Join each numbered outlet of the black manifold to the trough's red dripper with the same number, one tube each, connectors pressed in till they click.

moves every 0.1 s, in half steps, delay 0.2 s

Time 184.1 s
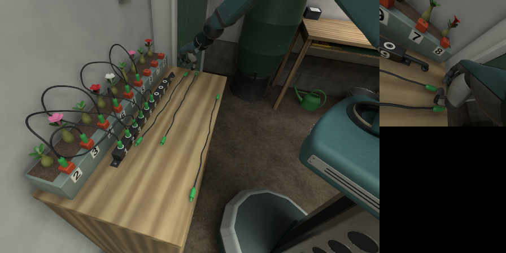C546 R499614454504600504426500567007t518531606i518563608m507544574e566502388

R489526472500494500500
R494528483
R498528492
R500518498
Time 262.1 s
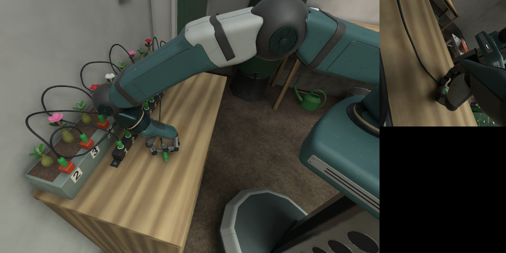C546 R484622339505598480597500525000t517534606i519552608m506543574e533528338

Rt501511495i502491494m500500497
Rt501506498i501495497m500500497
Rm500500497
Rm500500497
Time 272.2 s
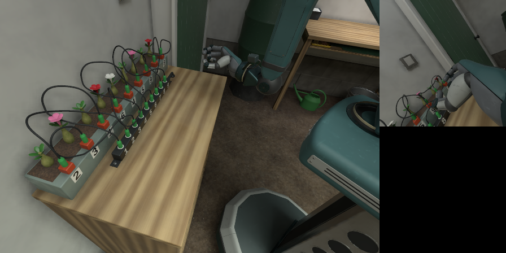C546 R510577409401511504502484599017t517524607i517570608m506544574e567491375

R500500500
hold
hold
hold
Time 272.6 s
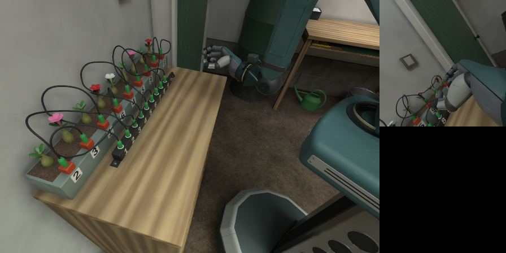C546 R510577409401511504502484599017t517524607i517570608m506544574e567491375

hold
hold
hold
hold
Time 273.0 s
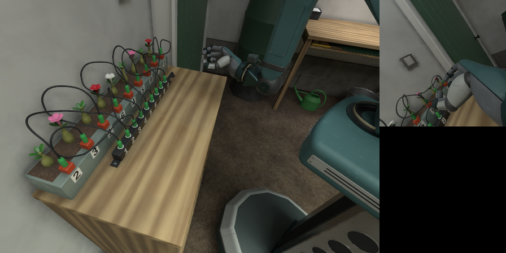C546 R510577409401511504502484599017t517524607i517570608m506544574e567491375

done
